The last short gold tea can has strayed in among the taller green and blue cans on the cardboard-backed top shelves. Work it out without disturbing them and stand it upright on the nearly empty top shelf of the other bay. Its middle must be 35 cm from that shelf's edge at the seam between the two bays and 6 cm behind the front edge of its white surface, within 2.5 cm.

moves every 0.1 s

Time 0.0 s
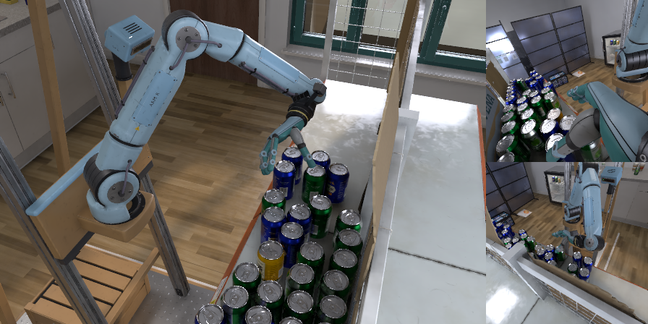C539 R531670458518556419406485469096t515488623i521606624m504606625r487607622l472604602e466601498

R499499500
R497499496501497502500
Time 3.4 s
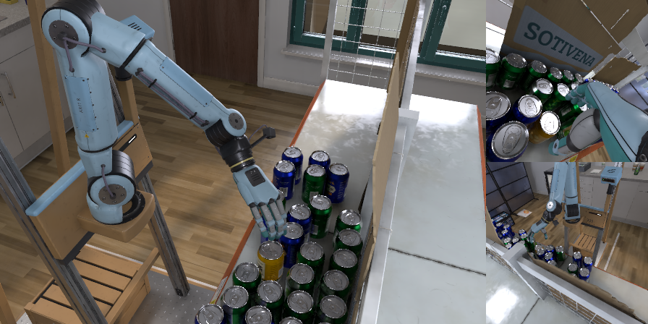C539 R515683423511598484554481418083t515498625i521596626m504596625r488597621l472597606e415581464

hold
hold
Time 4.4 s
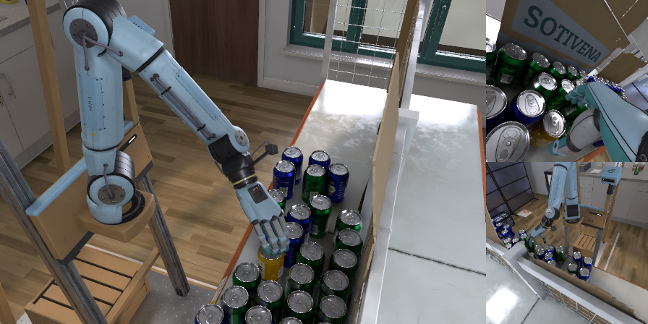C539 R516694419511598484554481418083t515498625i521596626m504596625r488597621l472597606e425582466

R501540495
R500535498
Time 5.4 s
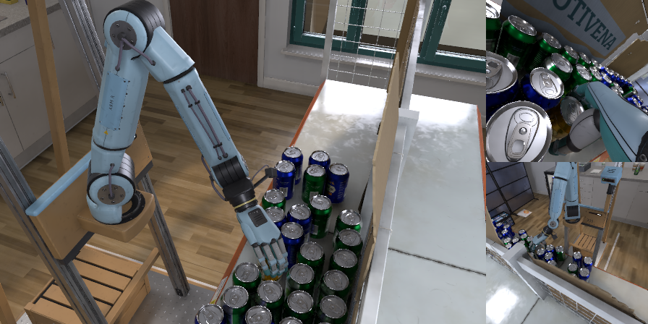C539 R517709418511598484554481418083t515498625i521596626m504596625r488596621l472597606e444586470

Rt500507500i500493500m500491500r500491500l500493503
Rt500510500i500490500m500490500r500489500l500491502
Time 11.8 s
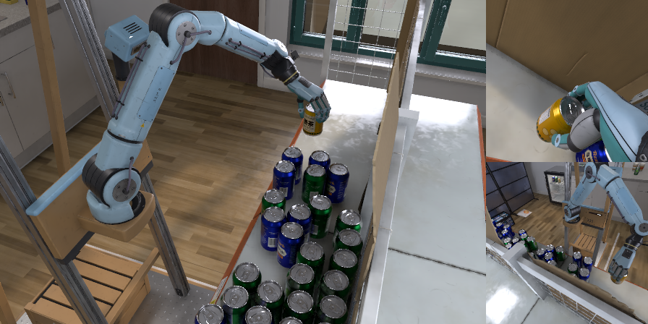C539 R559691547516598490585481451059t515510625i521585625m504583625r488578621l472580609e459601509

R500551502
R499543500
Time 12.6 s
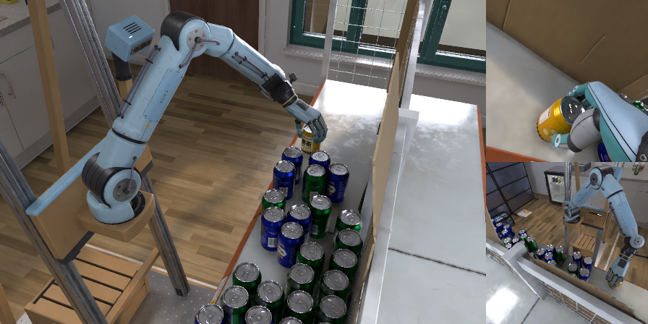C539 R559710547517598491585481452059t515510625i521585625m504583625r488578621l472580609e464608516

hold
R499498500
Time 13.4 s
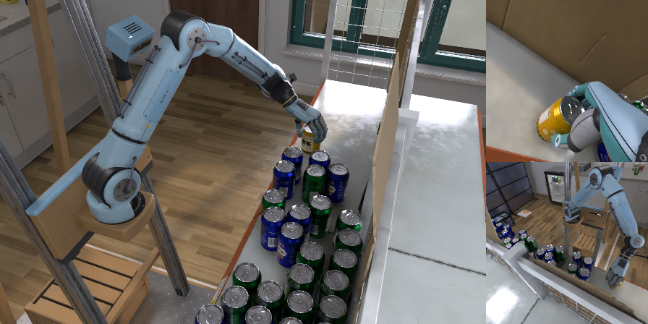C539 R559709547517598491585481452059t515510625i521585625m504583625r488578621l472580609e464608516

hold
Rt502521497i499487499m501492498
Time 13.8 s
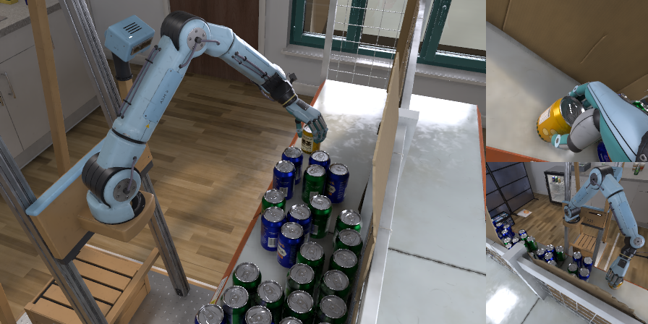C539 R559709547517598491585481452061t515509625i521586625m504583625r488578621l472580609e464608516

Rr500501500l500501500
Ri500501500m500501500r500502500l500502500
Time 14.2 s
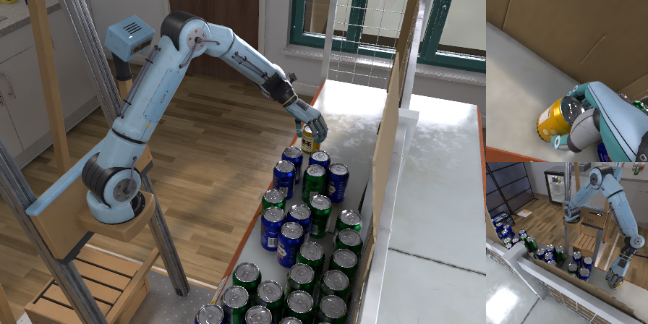C539 R559709547517598491585481452064t515507625i521588625m503585626r488579621l472582609e464608516

Rt500492500i500507500m500507500r500509500l501506500
Rt500491500i500510500m500510500r500515500l500513497
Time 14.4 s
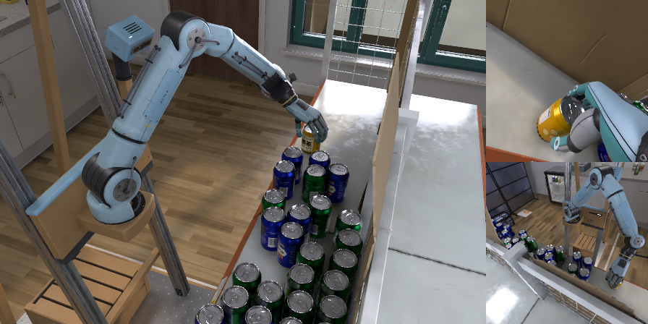C539 R559709548517598491585481452073t515503625i521592626m503590626r488585621l472587609e464608516

Rt500492500r500514500l500512497
Rt500496500i500503500m501504500
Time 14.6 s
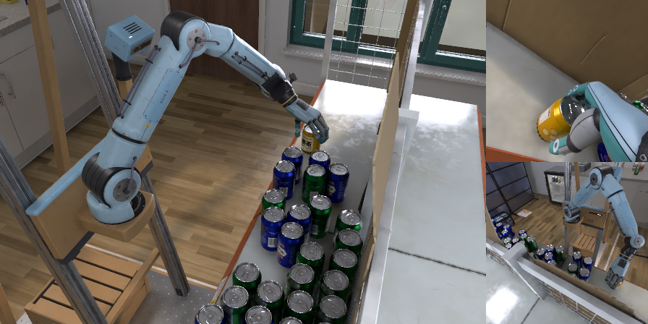C539 R559709548517598491585481452083t515498625i522598626m503595626r488595622l472596607e464608516

Rt500499500i500499500
R499498499i499498500
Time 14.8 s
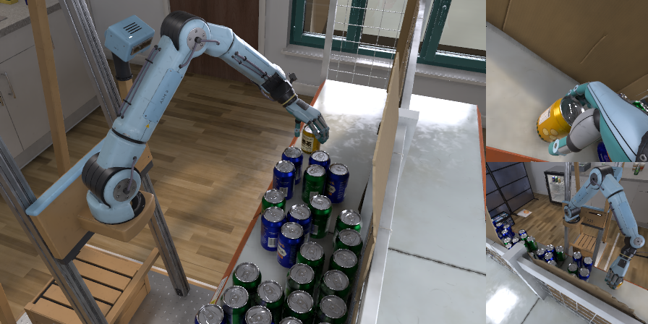C539 R559709547517598491585481452084t515497625i521597626m504595626r488596621l472597606e464608516

R499492499
R498483499i500499500
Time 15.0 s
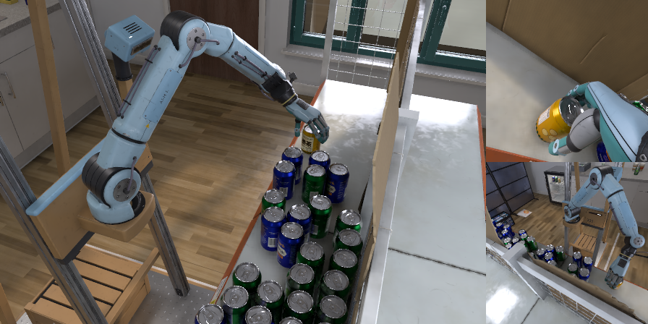C539 R559708547517598491585481452083t515498625i521596626m504595626r488596621l472597606e464608516

R495472498
R492464496501500498500t500499500i500501500m500502500r500501500l500501500
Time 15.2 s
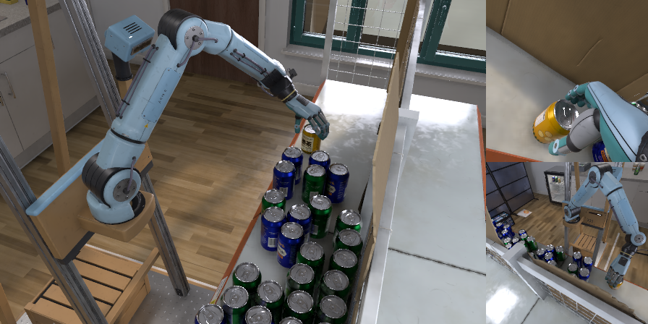C539 R559704547517598491585481452083t515498625i521595626m504595626r488596621l472597606e463606514

R486459492504500494500
R481458489506500488500t500498500i500503500m500503500r500502500l500502499
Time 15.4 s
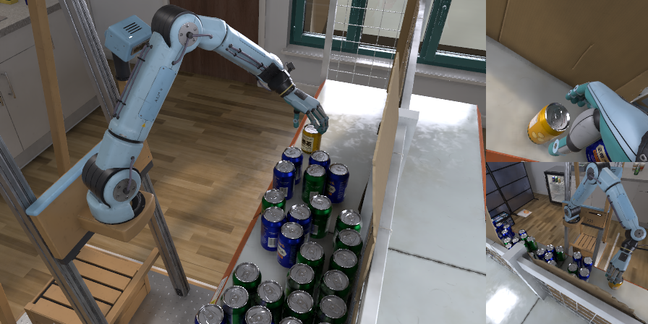C539 R557697546520598493585479451085t515497625i521597626m504597626r488597621l472596606e459603511

R478461487508500485500r500502500
R476467487509500484500t501498500i500502500r500502500
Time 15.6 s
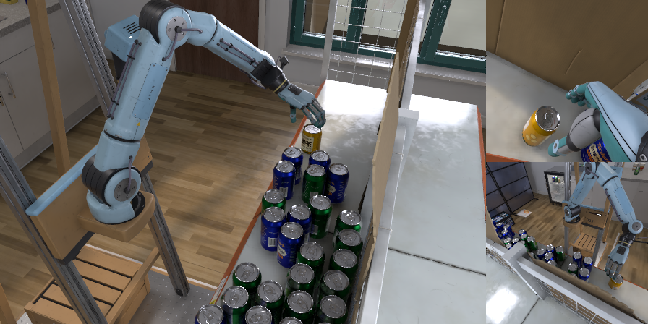C539 R553691544529596497582473450088t515496625i521598626m504598626r488598622l472597606e453598508

R476474487509500484500l500502499
R476478487509500486500t500499500i500501500m500501500r500502500l500502499
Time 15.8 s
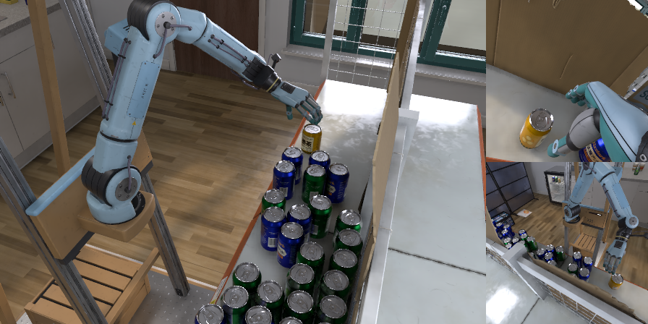C539 R550687542538592502580468449089t515495625i521599626m504598626r488599622l472598606e448594504

R476481487507500488500t500499500
R478483487506500490500l500502499
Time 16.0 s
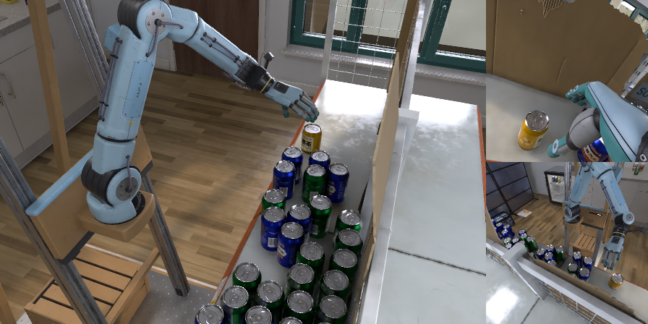C539 R546683540544590506577465447090t515494625i521600626m504599626r488600622l472598606e443591501

R484489491
hold
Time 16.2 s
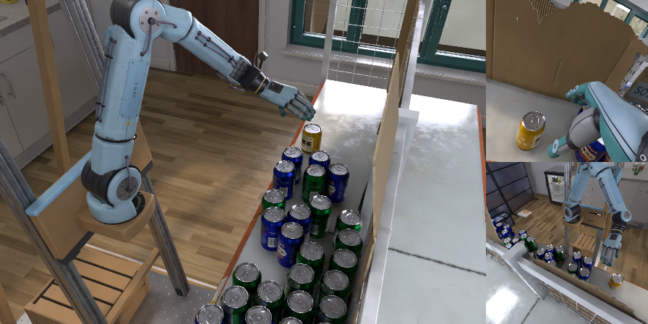C539 R544682539547588507576463447091t515494625i521600626m504599626r488600622l472599605e440590499

hold
hold
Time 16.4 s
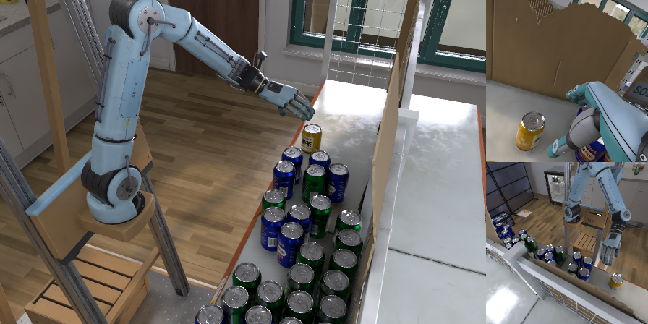C539 R544681539548587508576463447091t515494625i521600626m504599626r488600622l472599605e439589498

hold
R499499500
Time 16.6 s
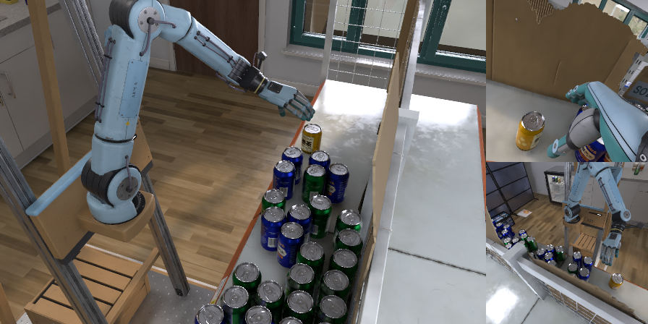C539 R544681539548588508576463447091t515494625i521600626m504599626r488600622l472599605e439589498

hold
hold
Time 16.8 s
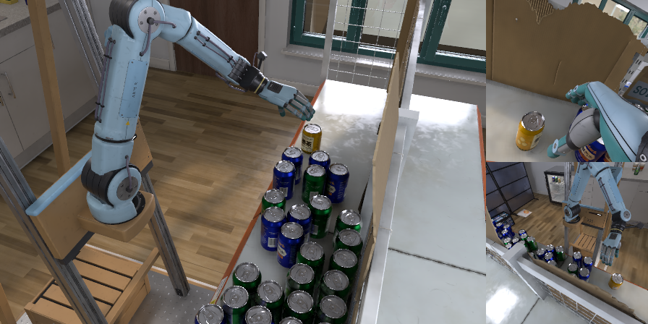C539 R544681539548588508576463447091t515494625i521600626m504599626r488600622l472599605e439589498

hold
hold
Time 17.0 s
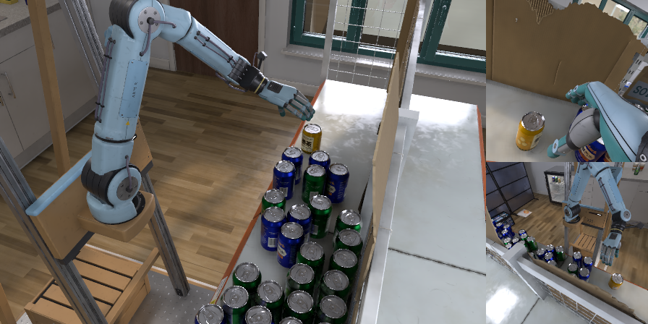C539 R544681539548588508576463447091t515494625i521600626m504599626r488600622l472599605e439589498

hold
hold
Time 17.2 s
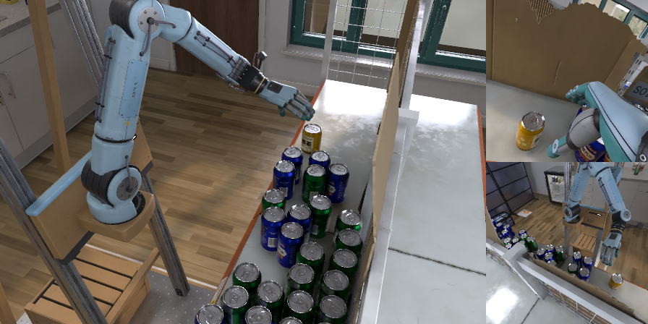C539 R544681539548588508576463447091t515494625i521600626m504599626r488600622l472599605e439589498

hold
hold
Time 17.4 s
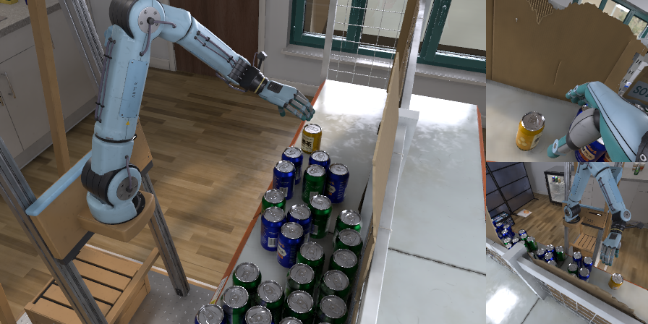C539 R544681539548588508576463447091t515494625i521600626m504599626r488600622l472599605e439589498

hold
hold
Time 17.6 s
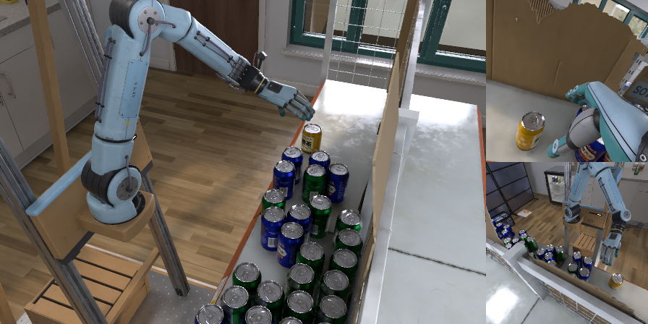C539 R544681539548588508576463447091t515494625i521600626m504599626r488600622l472599605e439589498

done
